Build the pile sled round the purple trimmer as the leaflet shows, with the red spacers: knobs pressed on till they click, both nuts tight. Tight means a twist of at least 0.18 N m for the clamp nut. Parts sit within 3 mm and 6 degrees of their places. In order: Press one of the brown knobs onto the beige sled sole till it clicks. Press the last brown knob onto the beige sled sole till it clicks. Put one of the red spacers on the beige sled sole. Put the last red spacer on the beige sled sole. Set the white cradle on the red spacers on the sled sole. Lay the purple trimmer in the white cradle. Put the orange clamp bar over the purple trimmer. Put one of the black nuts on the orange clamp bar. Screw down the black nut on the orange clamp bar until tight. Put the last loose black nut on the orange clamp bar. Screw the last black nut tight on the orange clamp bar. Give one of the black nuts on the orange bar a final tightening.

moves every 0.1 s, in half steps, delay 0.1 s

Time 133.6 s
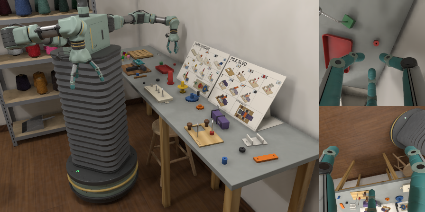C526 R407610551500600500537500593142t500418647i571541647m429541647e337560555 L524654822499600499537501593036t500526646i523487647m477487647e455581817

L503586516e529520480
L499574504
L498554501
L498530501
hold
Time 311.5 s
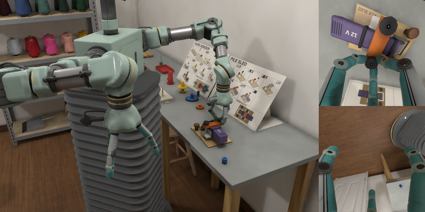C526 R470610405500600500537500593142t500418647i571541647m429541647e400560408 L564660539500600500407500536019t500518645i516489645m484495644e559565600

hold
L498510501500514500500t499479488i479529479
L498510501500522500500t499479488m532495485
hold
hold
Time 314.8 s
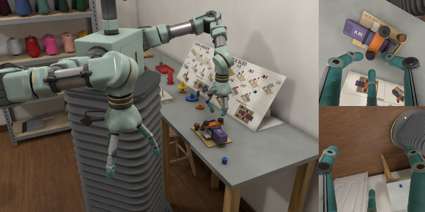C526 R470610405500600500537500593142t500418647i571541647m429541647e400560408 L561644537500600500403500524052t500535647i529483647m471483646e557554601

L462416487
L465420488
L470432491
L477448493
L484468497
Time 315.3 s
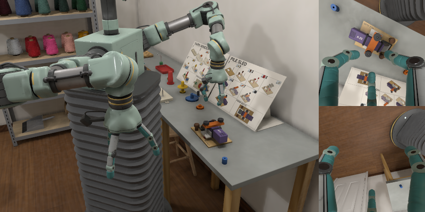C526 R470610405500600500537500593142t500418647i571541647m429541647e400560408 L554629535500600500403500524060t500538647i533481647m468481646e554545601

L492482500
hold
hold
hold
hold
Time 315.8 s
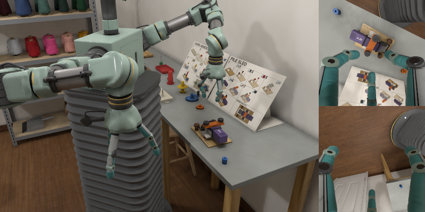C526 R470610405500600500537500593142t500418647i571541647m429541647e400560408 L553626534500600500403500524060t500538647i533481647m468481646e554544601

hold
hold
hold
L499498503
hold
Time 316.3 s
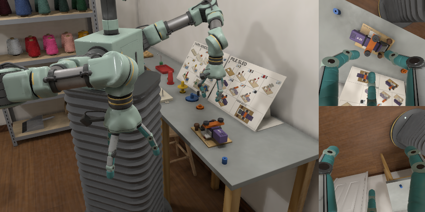C526 R470610405500600500537500593142t500418647i571541647m429541647e400560408 L553626534500600500403500524060t500538647i533481647m468481646e554544601

done
